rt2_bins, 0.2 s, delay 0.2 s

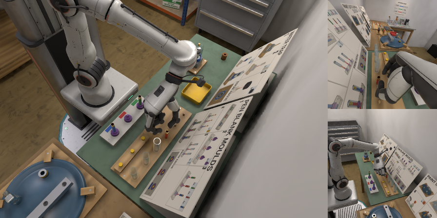R 501 -30 58, 39 -18 -90, -42 -91 0, 12, tips 25 43 154, 25 90 156, 9 62 105, -14 57 94, -30 55 85. Camera 674 -351 802, -27 45 -85, 81 58 6

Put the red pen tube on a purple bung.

0 130 128 119 128 128 128 233 128 128 128 128 128 128 128 128 128 128 128 128 128 128 128
